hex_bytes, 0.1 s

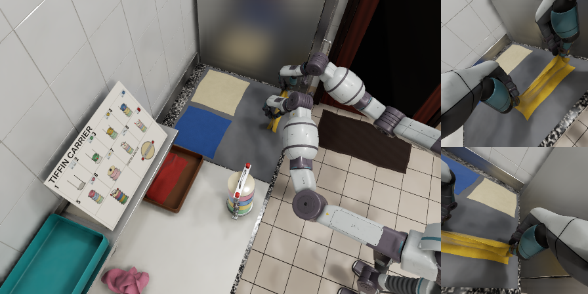R 338 1419 1206, -1 100 -1, -80 0 60, 0, tips 22 46 153, 30 64 155, 6 60 152. L 266 1421 1029, -1 100 0, 76 1 -65, 0, tips 23 -50 151, 29 -70 153, 6 -68 152. Base. Camera 1519, 0 86 51, 100 0 0

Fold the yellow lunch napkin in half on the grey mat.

819856858800800800FFF8008008008008008008008008007E77AD84D800800800FFF800800800800800800800800800800800800
